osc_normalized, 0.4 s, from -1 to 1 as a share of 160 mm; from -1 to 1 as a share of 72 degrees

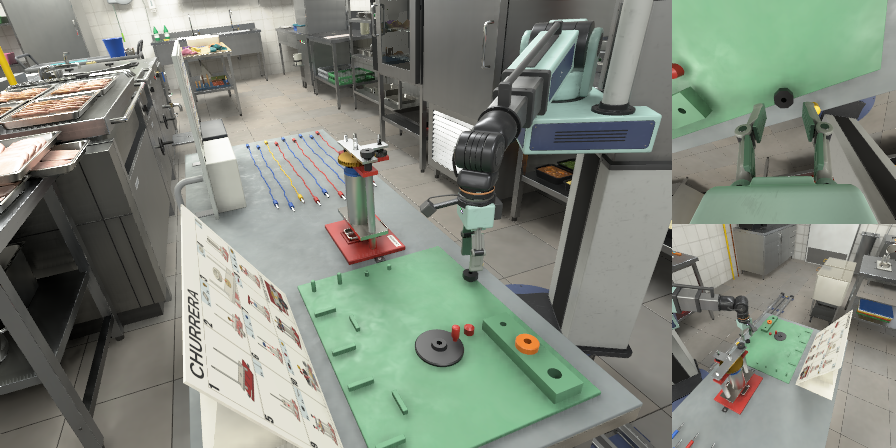R 288 522 67, -1 0 -100, 21 -98 0, 48. Base. Camera 372 1265 568, 22 -84 -49, -97 -20 -9

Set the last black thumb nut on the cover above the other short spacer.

[-0.005, 0.007, -0.175, -0.001, -0.007, 0.007, 0.01, 0.000, 0.000, 0.000]
